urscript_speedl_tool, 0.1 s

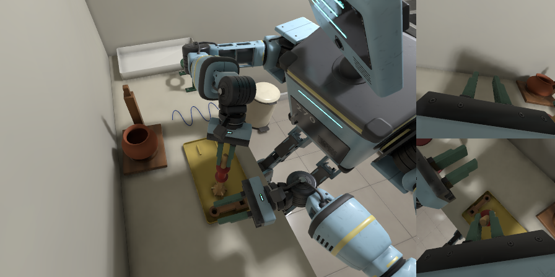R 60 528 293, -8 90 -43, -98 1 20, 18. L 46 536 152, -95 20 -22, -23 0 97, 32. Base. Camera 765, 2 82 58, 100 -3 0

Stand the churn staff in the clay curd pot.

speedl(in_tool([0.000, 0.000, 0.000, 0.00, 0.00, 0.00]), a=5) # right
rq_move(255) # right
speedl(in_tool([0.000, 0.000, 0.000, 0.00, 0.00, 0.00]), a=5) # left
rq_move(181) # left
set_base([0.000, 0.000, 0.00])
